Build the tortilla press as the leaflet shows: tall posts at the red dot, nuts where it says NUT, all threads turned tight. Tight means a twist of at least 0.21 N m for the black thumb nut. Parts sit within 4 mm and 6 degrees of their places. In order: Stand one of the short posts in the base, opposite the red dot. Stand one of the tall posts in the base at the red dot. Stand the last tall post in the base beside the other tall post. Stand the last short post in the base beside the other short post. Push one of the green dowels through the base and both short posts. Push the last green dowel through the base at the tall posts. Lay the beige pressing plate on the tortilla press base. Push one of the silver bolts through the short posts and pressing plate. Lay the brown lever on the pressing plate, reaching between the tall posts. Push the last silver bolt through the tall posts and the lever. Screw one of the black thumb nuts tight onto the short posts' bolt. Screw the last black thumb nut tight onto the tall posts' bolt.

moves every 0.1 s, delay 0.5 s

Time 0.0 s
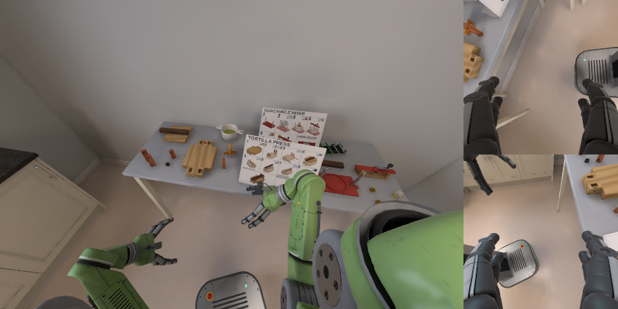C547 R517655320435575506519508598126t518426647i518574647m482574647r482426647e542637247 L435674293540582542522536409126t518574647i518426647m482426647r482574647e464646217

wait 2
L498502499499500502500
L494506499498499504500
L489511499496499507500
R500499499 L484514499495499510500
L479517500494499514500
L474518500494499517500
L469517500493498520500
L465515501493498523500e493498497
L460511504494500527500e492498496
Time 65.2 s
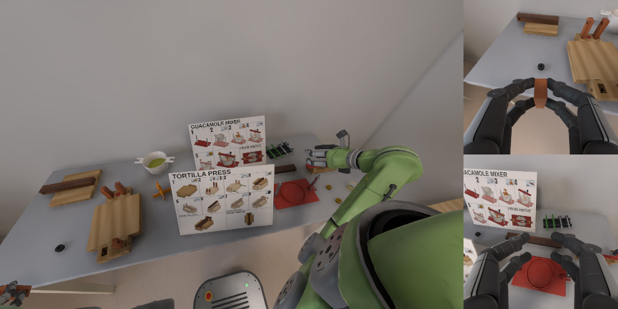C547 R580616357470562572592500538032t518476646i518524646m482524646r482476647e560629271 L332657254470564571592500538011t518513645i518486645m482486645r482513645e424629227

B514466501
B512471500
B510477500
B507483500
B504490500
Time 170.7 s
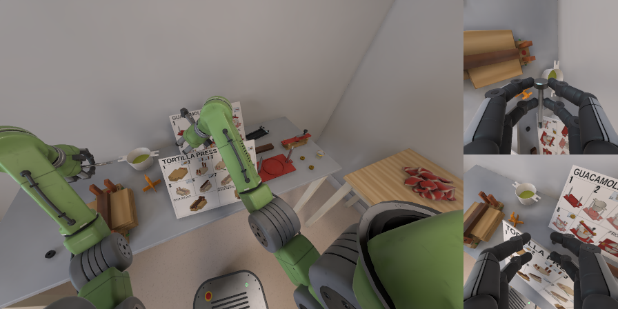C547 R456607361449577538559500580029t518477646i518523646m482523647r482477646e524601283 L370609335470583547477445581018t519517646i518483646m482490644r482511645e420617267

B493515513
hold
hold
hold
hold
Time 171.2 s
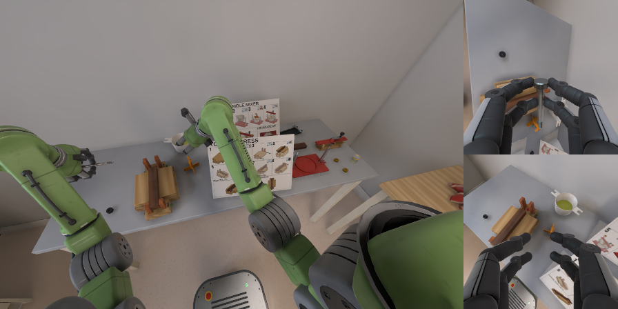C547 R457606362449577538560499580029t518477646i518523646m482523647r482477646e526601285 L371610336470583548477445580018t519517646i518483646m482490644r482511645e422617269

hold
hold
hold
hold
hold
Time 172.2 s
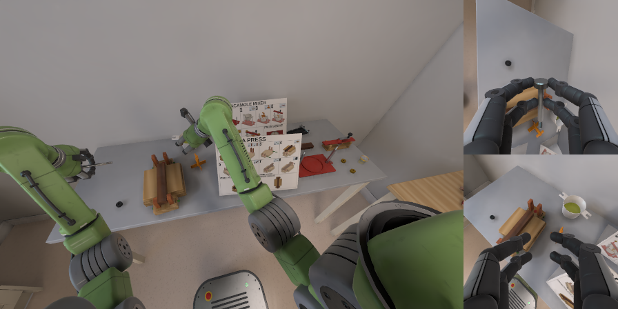C547 R456606362449577538559500580029t518477646i518523646m482523647r482477646e524601285 L370609336470583548477445581018t519517646i518483646m482490644r482511645e420617268

R472551492500494501500 L516551485490500492500
R472554492500494501500 L516554485490500492500
R471554493501494501500 L517555485490501492500
R470553493501494501500 L516554485489501492500
R472553492501494501500 L516553485490500492500
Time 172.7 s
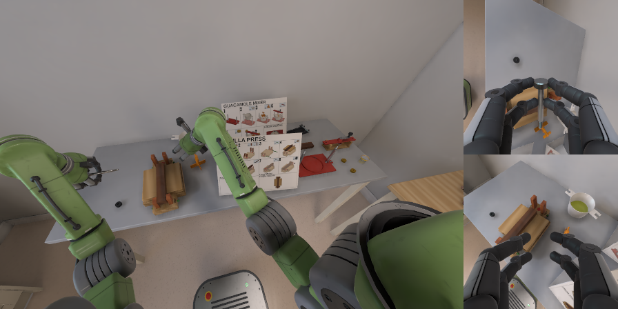C547 R450617360447577536556500583029t518477646i518523646m482523647r482477646e523606283 L373620332474587541474453584018t519517646i518483646m482490644r482511645e423620264

R478547494500496501500 L515546490493500494500
R485541496500497501500 L514538495495500496500
R492532499 L511527499
R497526500 L509518501
R500517500 L505508501
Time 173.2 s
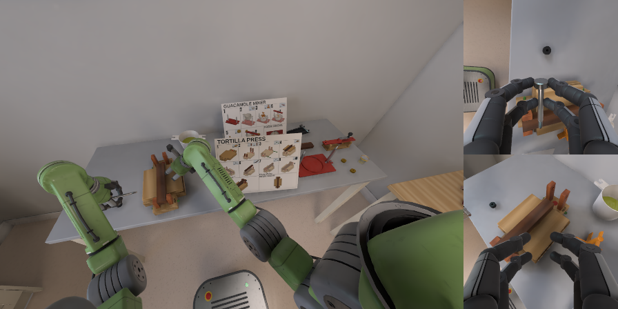C547 R434645357444577530547500588029t518477646i518523646m482523647r482477646e519617282 L382649324488596524470473591018t519517646i518483646m482490644r482511645e429628256

R501511499
R501506499
L501499500
Rm500501500
hold
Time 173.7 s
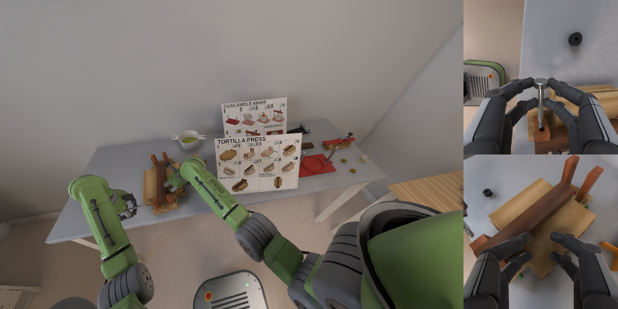C547 R426666355442577527542500591029t518477646i518523646m482523647r482477646e516622283 L388668322494598516468483593018t519517646i518483646m482490644r482511645e433635253

Rm500501501r500500501
hold
L500499499
Rm500501501
Rr500499501
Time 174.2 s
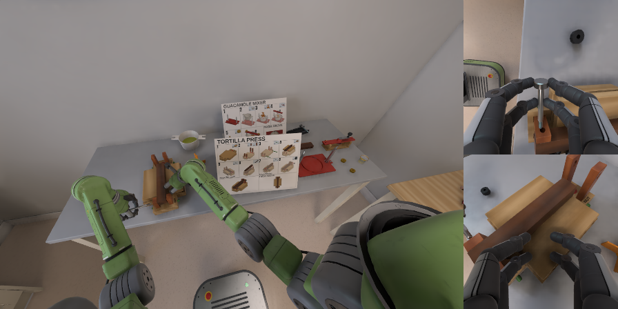C547 R425667356441576528542500591029t518477646i518523646m482522646r482477646e516623283 L388669323494598517468482593018t519517646i518483646m482490644r482511645e433635254

L500499500
Rm500502501
hold
L501500502500501499500
L502501505501502498500
Rm500502502 L502501506501502497500
L503500504
L504500502
Rr500499501 L505502501
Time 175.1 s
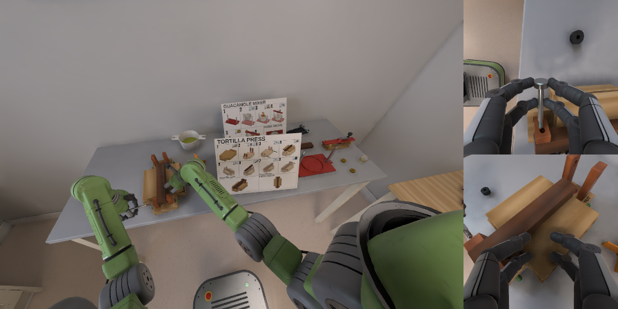C547 R425667356441576527542500591029t518477646i518523646m482523646r482477646e516623283 L388669323494598517468482593018t519517646i518483646m482490644r482511645e433635254

Rm500503501 L504502501
L504502502
L504501502
Rm500504501 L505500501
L504499501
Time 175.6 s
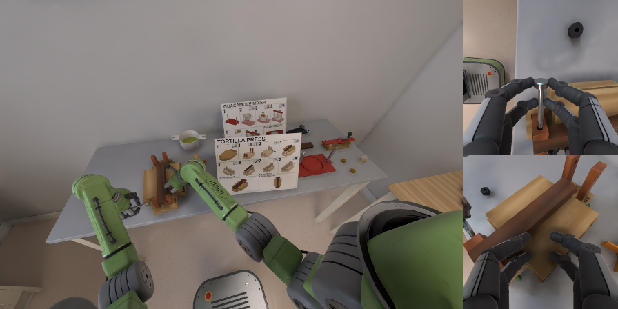C547 R425667356441576527542500591029t518477646i518523646m482522647r482477647e516623283 L389669325498598517470483594018t519517646i518483646m482490644r482511645e432635255

hold
L501499500
Rr500498500
hold
L502499500
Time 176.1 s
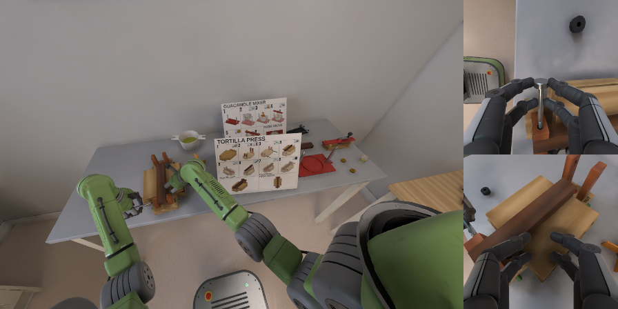C547 R425667356441576527542500591029t518477646i518523646m482522647r482477647e516623283 L391670326498598518470483594018t519517646i518483646m482490644r482511645e433635255

Rr500498501 L504499501
L506499502500501500500
L506499502
Rm500505502 L505499502
L505499501
L505500501
L506500501
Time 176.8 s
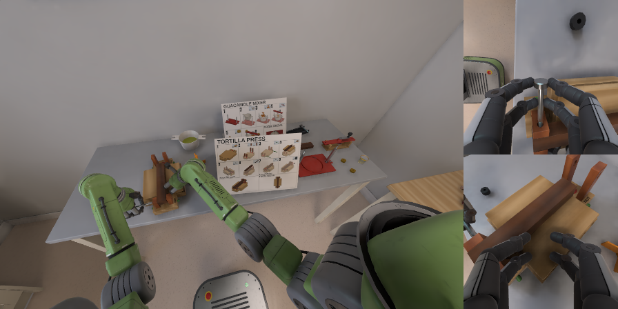C547 R425667356441576527542500591029t518477646i518523646m482522646r482477646e516623283 L392670326498598518470483594018t519517646i518483646m482490644r482511645e433635255

L505500501
Rr500497501
hold
hold
hold
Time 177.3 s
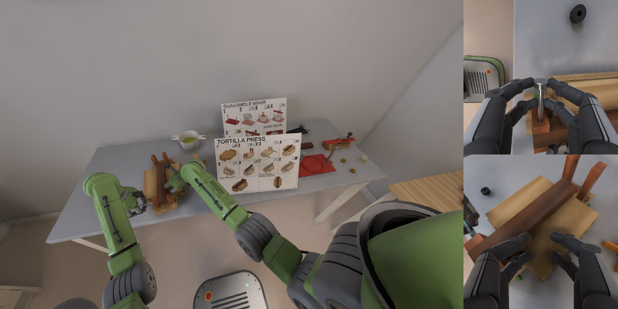C547 R425667356441576527542500591029t518477646i518523646m482523646r482477646e516623283 L395670327498598518470483594018t519517646i518483646m482490644r482511645e434635255

L504499501500499500500
L507499501
Rm500506502 L508499502500499500500
L509500503
L510500503
L510499503
L506499502
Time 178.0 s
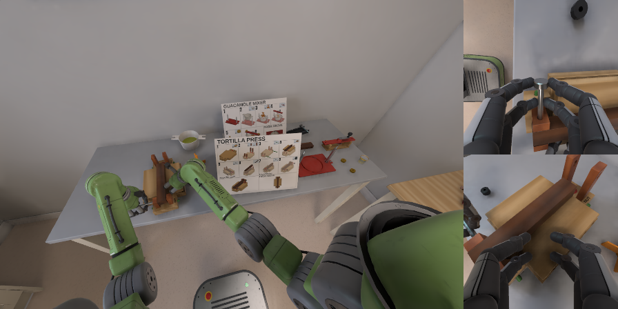C547 R425667356441576527542500591029t518477646i518523646m482523646r482477646e516623283 L397670328498598518470483594018t519517646i518483646m482490644r482511645e435635255

hold
Rr500497501
Rr500496502
Rm500506503 L501500500t500490496i500514495m500507497r500495499
Lt500497499i500505499m500502499r500498500
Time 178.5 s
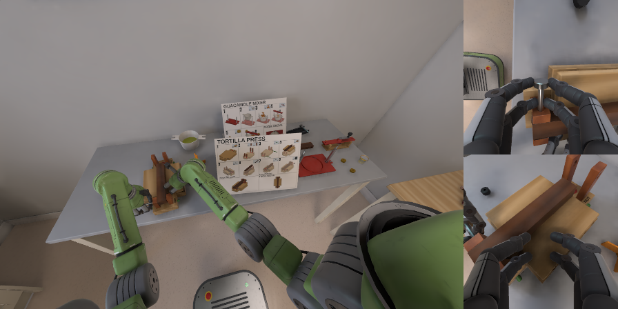C547 R425667356441576527542500591029t518477646i518523646m482523646r482477646e516623283 L401670329498598518469483594018t519517646i518483646m482490644r482511645e436635254

Lt500501500i500499500m500499500r500501500
Rm500507502 L500500500t500501500i500499500m500499500
Lt500502500i500498500m500498500r500502500
Rr500496501 Lt500502500i500498500m500498500r500502500
Lt500505500i500495500m500493501r500507501
Lt500503500i500496500m500492502r500508501
Rm500508501 Lm500492502r500508501
Lm500494501
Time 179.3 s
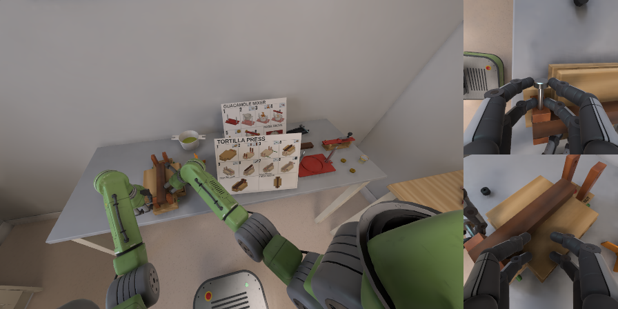C547 R425667356441576528542500591029t518477646i518523646m482522647r482477647e515623284 L401670329498598518469483594022t519519647i518481647m482488644r482513645e436635254

L499500499
L493499497500500501500r500502500
Rr500495501 L486499495
L477498492499499502500
L472498490
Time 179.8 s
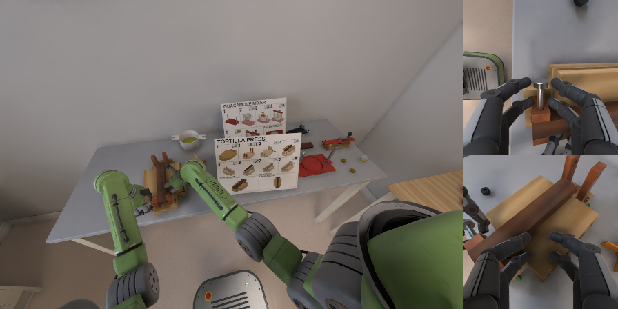C547 R425667356441576527542500591029t518477646i518523646m482522647r482477647e516623283 L401670329498598518469483594031t519523647i518477647m482480646r482520646e436635254

Rr500495501 L476498491499499502500
R502506499 L483499491
L494501486500499501500
L504504480
Rm500507502 L509504485
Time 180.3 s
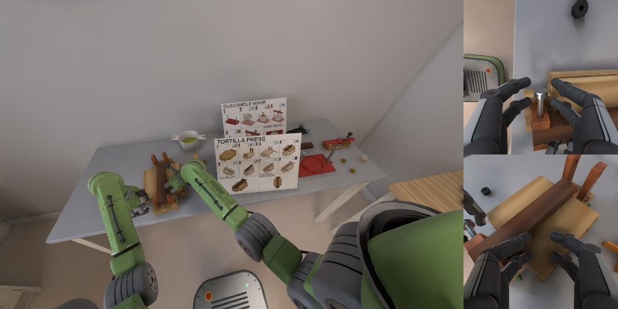C547 R425667356441576527542500591029t518477646i518523646m482523646r482477647e516623283 L396670327496598517469483593031t519523647i518476647m482477646r482523646e435635255

L508501496
L510500503
Rm500506502 L513500505
L518499506
L521498506
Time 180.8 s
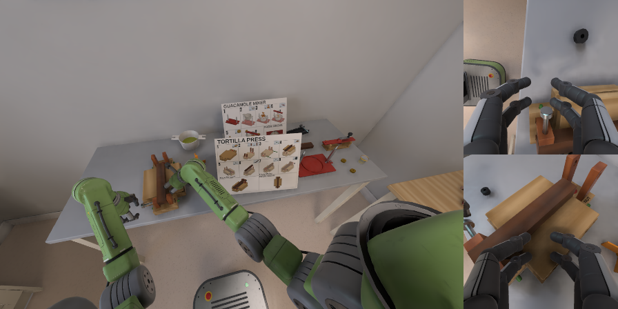C547 R425667356441576527542500591029t518477646i518523646m482523646r482477646e516623283 L389670320495598516468483593031t519523647i518476647m482477646r482523646e434636251

L520499506
L516499505
L509499503
hold
hold
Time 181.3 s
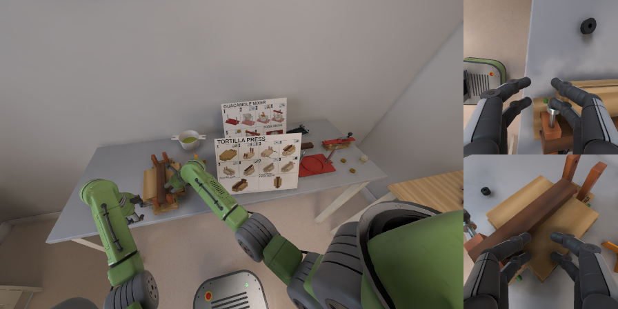C547 R425667356441576527542500591029t518477646i518523646m482523646r482476646e516623283 L396670321494598516468483593031t519523647i518476647m482477646r482524646e438636249

hold
R503496499r500497501 L496493498t500506500i500495500m500494500r500505500
R505485498 L492485497t500511500i500489500m500489500r500511500
R509472498500501499500m500503501r500500501 L493473497m500489500
R517465498m500496499r500503499 L500464499501501500500
R533464498499502498500m500495498r500503499 L514462505503501500500
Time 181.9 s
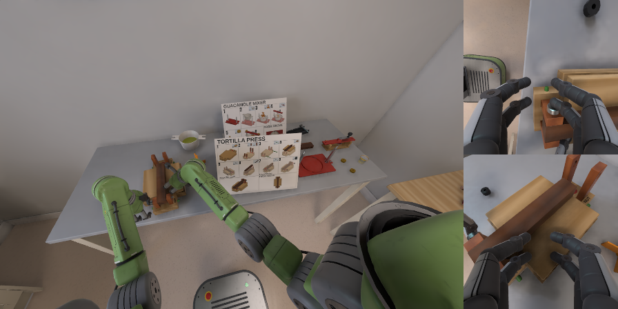C547 R425667356441576527542500591029t518477646i518523646m482523646r482476646e516623283 L401670323494599516468483593031t519523647i518476647m482477646r482524646e439636249

R548467499499504497500m500495498 L527464513505502499500
R557468500498505497500m500497499e521506492 L539464520506503498500e506479503
R560468500498505497500e520507493 L545463524508503498500e508480505
R561468500498505496500e511503497 L547463525508503498500e508483507
R561469500498505495500 L546462525508504498500
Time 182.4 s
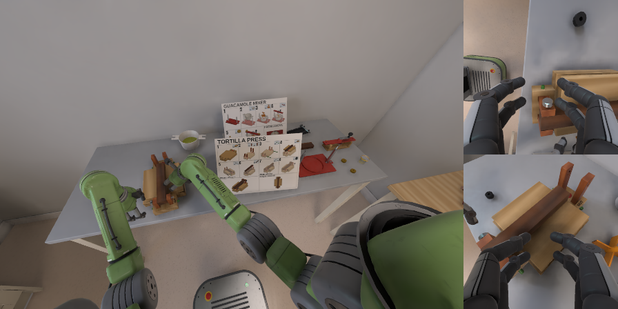C547 R429658355442577528543500590029t518477646i518523646m482528648r482474648e518620281 L399660322495598517468482593051t519534647i518467647m482467646r482533646e438631250

R562471500498506495500 L546462525509504498500
R563472500498507495500e515491497 L547461524509503498500
R564475500498507494500e513497501 L547462523509503498500
R565478500498508494500e511498503 L547462524509504498500
R566483500498510493500e512496502 L546462525509504498500
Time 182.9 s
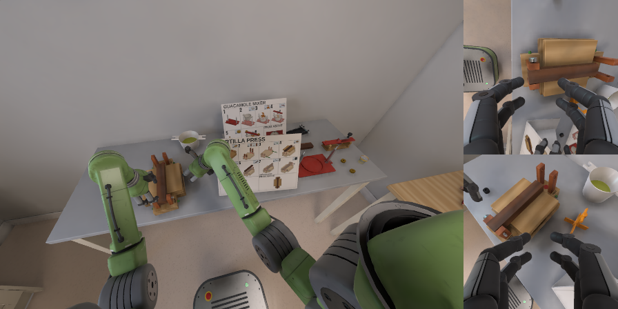C547 R460640355450581531551499586029t518477646i518523646m482523646r482476647e530622276 L420640334498596530472471592053t519534647i518466647m482465646r482534646e441620254

R567486500498511492500e511495501 L544462524508503498500
R567491500498512491500e511495499 L541467521508503498500e513490524
R567495499498512491500e511497499 L535472518507503498500
R568499499498512492500e511500499 L526478513505502499500
R568501500499512492500 L517485508504501499500
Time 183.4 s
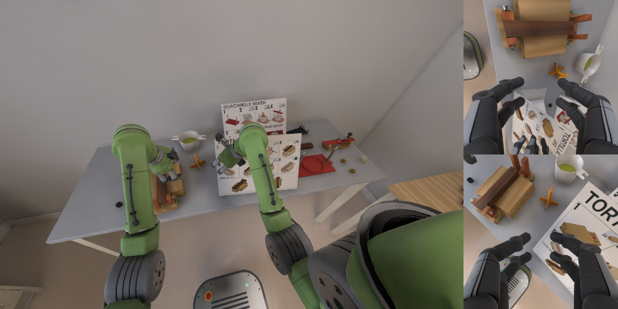C547 R490628355459585534560497580029t518477646i518523646m482523646r482476647e536620275 L443621347503590543477459588053t519534647i518466647m482465646r482534646e445614261

R568504499500512492500 L508493503
R568504499500511493500
R568505499500509494500
R568506499500508494500
R568507500500508494500
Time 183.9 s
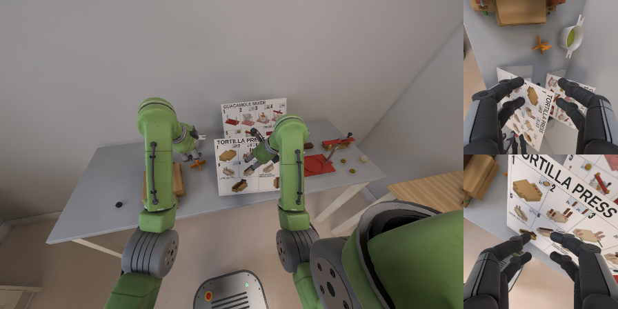C547 R526624356478590538575490566029t518477646i518523646m482523646r482476647e542619274 L462605358507585553480449584053t519534647i518466647m482465646r482534646e452608272

R568508500501507495500
R568509499501506496500e519503509
R567508499501506496500e521501509
R561507499501506496500
R552507499501505496500
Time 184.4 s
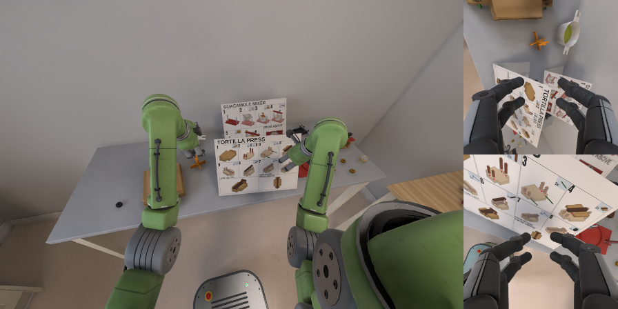C547 R562627356495591540584482552029t518477646i518523646m482523646r482476647e549619274 L465603359508584554480448583053t519534647i518466647m482465646r482534646e453608273

R539505499501504497500
R526503499
R513500499500501498500
hold
R499499499
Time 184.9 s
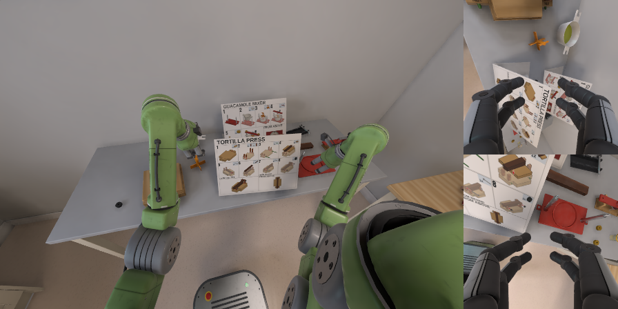C547 R599631356505591541588476542029t518477646i518523646m482523646r482476647e561620279 L464603359508584554480448583053t519534647i518466647m482465646r482534646e452608273

hold
hold
hold
R498499499 L499499498
L498500498
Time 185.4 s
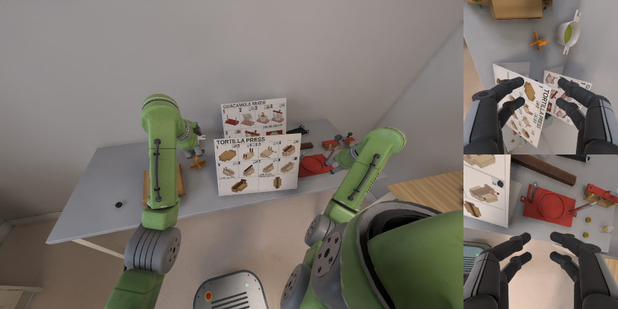C547 R608633356509591541588474539029t518477646i518523646m482523646r482476647e564620281 L464603359508584554480448583053t519534647i518466647m482465646r482534646e452608273

L498500498
R498499498
L499499498
hold
B500499500
B501496500
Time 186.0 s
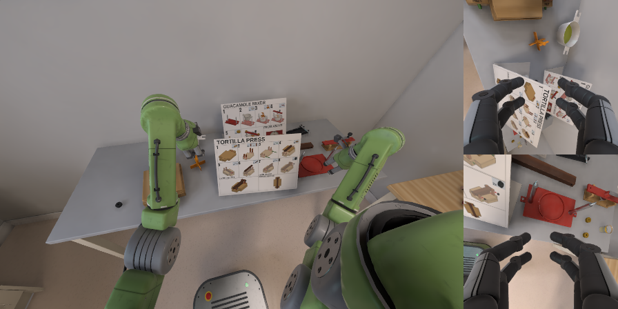C547 R608633356509591541588474539029t518477646i518523646m482523646r482476647e564620281 L464604359508584554480448583053t519534647i518466647m482465646r482534646e452608273

B503490500
B505484500
B506479500
R503501501 B507474500
B509468500
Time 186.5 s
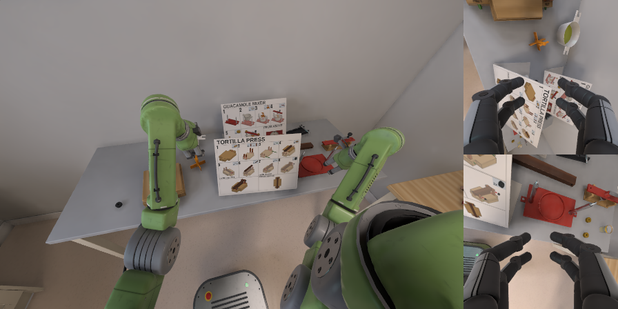C547 R608633356509591541588474539029t518477646i518523646m482523646r482476647e564620280 L464604359508584554480448583053t519534647i518466647m482465646r482534646e452608273

B510463500
B511459500
B513455500
B514451500
B515447500
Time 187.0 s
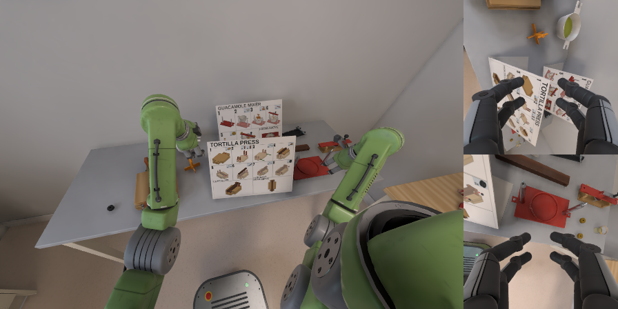C547 R608633356509591541588473539029t518477646i518523646m482523646r482476647e563620280 L464604359508584554480448583053t519534647i518466647m482465646r482534646e451608272

B516444500
B517442500
B517439500
B517437500
B518436500
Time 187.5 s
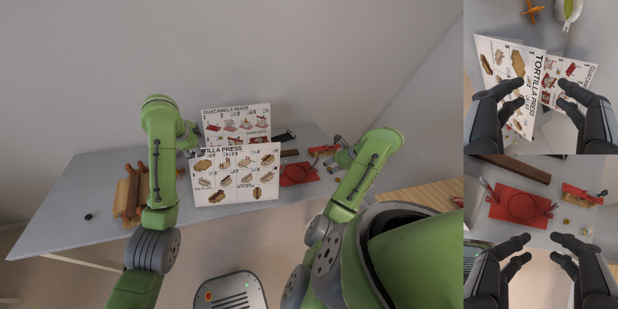C547 R608633356509591541588473539029t518477646i518523646m482523646r482476647e562620280 L464604359508583554480448583053t519534647i518466647m482465646r482534646e450608272

B518436500
B518436500
B518436500
B518436500
B518437500
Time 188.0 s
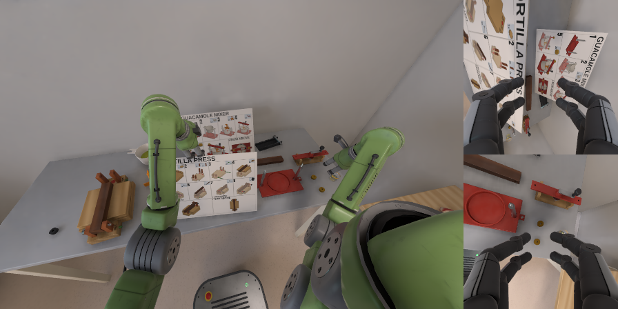C547 R608633356509591541588474539029t518477646i518523646m482523646r482476647e561620279 L464604359508584554480448583053t519534647i518466647m482465646r482534646e449608271

B517439500
B516441500
B515444500
B515447500
B514450500
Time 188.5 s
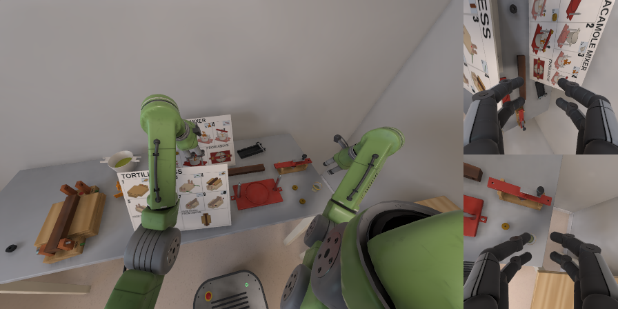C547 R608633356509591541588474539029t518477646i518523646m482523646r482476647e561620279 L464604358508584554480448583053t519534647i518466647m482465646r482534646e449608271

B513454500
B512459500
B511463500
B509467500
B507473500
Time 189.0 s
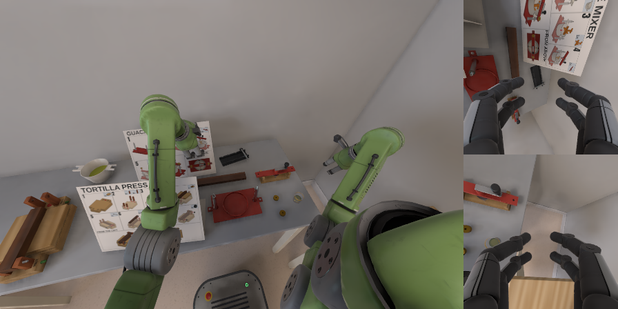C547 R607633356509591541588474539029t518477646i518523646m482523646r482476647e561620279 L464603358507584554480448583053t519534647i518466647m482465646r482534646e449608271

B506478499
B505484499
B503489500
B501495501
hold
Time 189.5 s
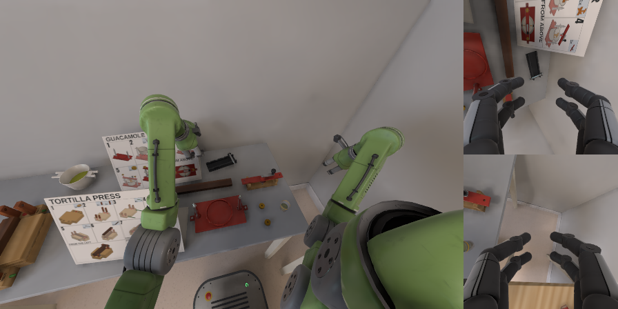C547 R607633356509591541588474539029t518477646i518523646m482523646r482476647e562620279 L464604358507584554480448583053t519534647i518466647m482465646r482534646e450608271

hold
hold
hold
hold
L501510500498500500500
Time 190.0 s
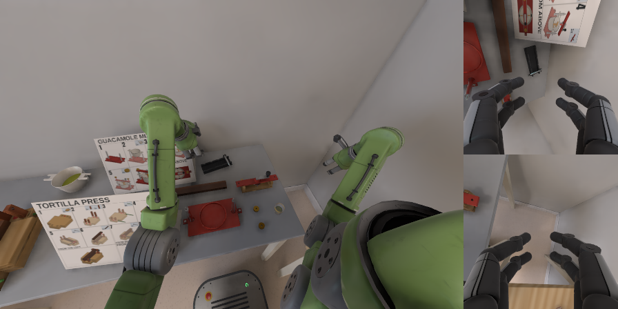C547 R607633356509591541588474539029t518477646i518523646m482523646r482476647e563620280 L463604358507584554480448583053t519534647i518466647m482465646r482534646e451608272

L500522499496500501500
L500538499493500501500
L501550500490500501500
L502560501488500501500
L502566502487500502500
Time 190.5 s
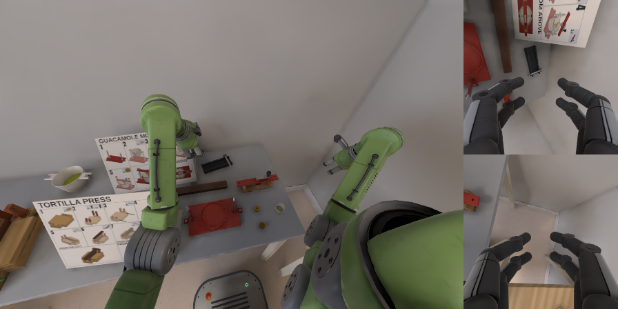C547 R608633356509591541588474539029t518477646i518523646m482523646r482476647e564620281 L464604359508584554480448583053t519534647i518466647m482465646r482534646e452608273

L503569502486500502500
L503567501487500502500
L502561501488500502500
L502553500490500501500
L501539500493500501500
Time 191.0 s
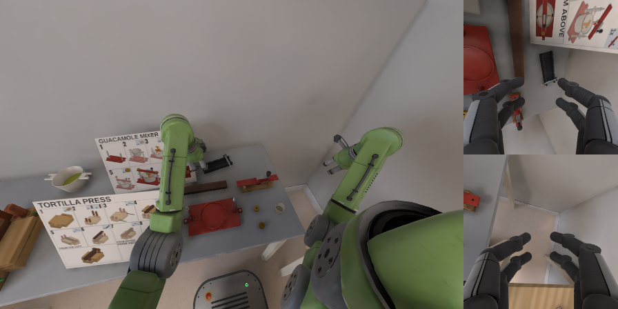C547 R608633356509591541588474539029t518477646i518523646m482523646r482476647e564620281 L465629359506592539481462591053t519534647i518466647m482465646r482534646e452614272

L500526499495501500500
L500512499498500500500
hold
hold
hold
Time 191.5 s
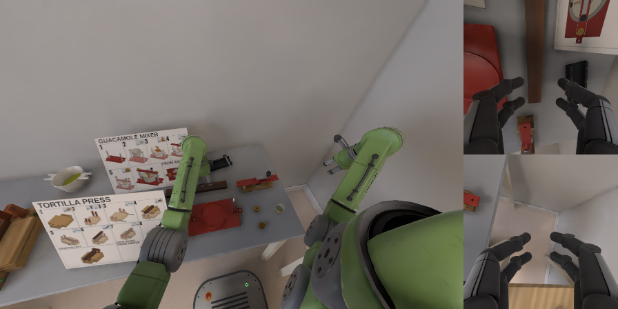C547 R608633356509591541588474539029t518477646i518523646m482523646r482476647e564620280 L467662359502598517482483597053t519534647i518466647m482465646r482534646e453621275

hold
hold
L498509499
L496520499
L495530499
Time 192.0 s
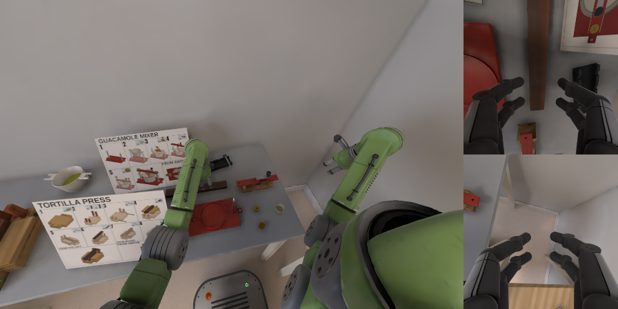C547 R608633356509591541588474539029t518477646i518523646m482523646r482476647e564620280 L467666360502599515482486597053t519534647i518466647m482465646r482534646e454623276

L495533499
L496530499
L498522499
L499511498
hold
hold
